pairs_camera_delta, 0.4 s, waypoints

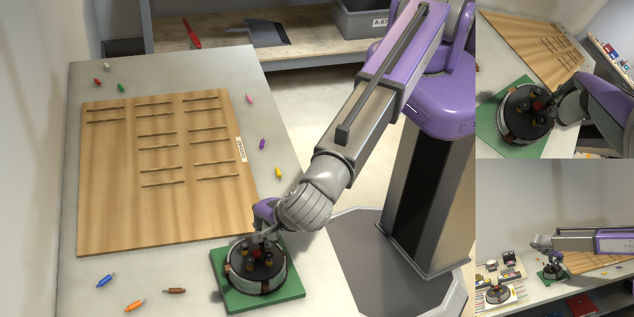R 57 166 1166, 0 74 67, -40 -62 68, 0, tips 15 40 121, 24 63 123, 5 41 117, -8 29 64, -17 31 56. Base. Camera 1847, 0 -74 -67

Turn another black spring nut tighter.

position x=-2 y=-1 z=+1 rotation rx=+0.0 ry=+4.3 rz=+3.9 thumb thumb_x=+11 thumb_y=+40 thumb_z=-28 index index_x=-6 index_y=-31 index_z=-12 middle middle_x=-1 middle_y=-10 middle_z=-8 ring ring_x=+0 ring_y=+0 ring_z=-1 little little_x=+0 little_y=+0 little_z=+1 | base forward=+0 left=+0 turn_left=+0.0
